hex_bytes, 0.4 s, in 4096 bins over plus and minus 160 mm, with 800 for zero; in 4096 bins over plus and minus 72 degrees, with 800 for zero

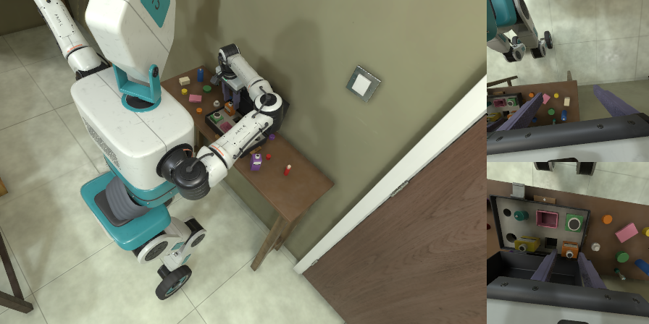R 72 883 939, 13 98 12, -66 0 75, 53. L -272 718 1059, 0 100 0, -70 0 71, 128. Base. Camera 980, 11 81 58, 99 -14 0

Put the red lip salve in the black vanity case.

7E34476ED81383A88E963800800800800800800000800800800
